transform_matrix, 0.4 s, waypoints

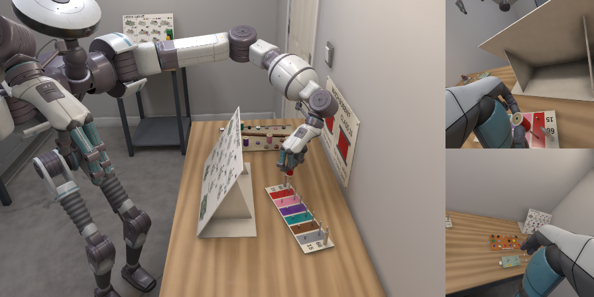R 637 -292 1269, 0 0 -100, 100 0 0, 119, tips 21 -14 152, 30 130 154, 6 130 155. L 749 365 912, -1 -6 -100, 12 99 -6, 10, tips 24 -36 133, 27 -78 135, 9 -55 79. Base. Camera 1231 -547 1643, -56 64 -53, 77 64 -4
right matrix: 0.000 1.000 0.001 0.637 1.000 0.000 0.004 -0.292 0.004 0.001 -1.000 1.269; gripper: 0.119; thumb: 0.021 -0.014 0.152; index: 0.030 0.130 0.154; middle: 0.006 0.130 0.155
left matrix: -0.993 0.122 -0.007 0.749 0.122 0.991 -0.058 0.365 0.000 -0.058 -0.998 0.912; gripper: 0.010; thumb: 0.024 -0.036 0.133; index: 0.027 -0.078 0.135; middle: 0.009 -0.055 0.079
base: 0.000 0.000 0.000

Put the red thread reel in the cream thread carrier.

right matrix: 0.000 1.000 0.001 0.637 1.000 0.000 0.000 -0.291 0.000 0.001 -1.000 1.269
left matrix: -0.993 0.122 -0.003 0.753 0.122 0.991 -0.057 0.363 -0.004 -0.057 -0.998 0.902; gripper: 0.000; thumb: 0.025 -0.040 0.132; index: 0.027 -0.075 0.133; middle: 0.009 -0.054 0.080
